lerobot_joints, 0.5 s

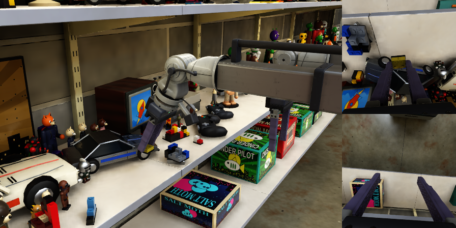R joints -7 94 94 0 -90 7, 634 -99 921, 0 0 -100, 0 100 0, 80. L joints 0 161 167 -1 -63 3, 886 179 946, 45 2 -89, -5 100 0, 27. Torso joints 670. Camera 360 774 1301, 57 -76 -32, -80 -60 -1
{"right_j1.pos": -6.9, "right_j2.pos": 93.9, "right_j3.pos": 93.9, "right_j4.pos": 0.0, "right_j5.pos": -90.0, "right_j6.pos": 6.9, "right_grip.pos": 100, "left_j1.pos": 0.2, "left_j2.pos": 160.6, "left_j3.pos": 166.9, "left_j4.pos": -1.4, "left_j5.pos": -63.0, "left_j6.pos": 2.7, "left_grip.pos": 34, "t1.pos": 669.9}

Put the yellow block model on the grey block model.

{"right_j1.pos": -6.9, "right_j2.pos": 93.8, "right_j3.pos": 93.7, "right_j4.pos": 0.0, "right_j5.pos": -90.0, "right_j6.pos": 6.9, "right_grip.pos": 100, "left_j1.pos": -5.5, "left_j2.pos": 148.7, "left_j3.pos": 154.8, "left_j4.pos": -0.9, "left_j5.pos": -62.7, "left_j6.pos": 1.8, "left_grip.pos": 29, "t1.pos": 669.9}
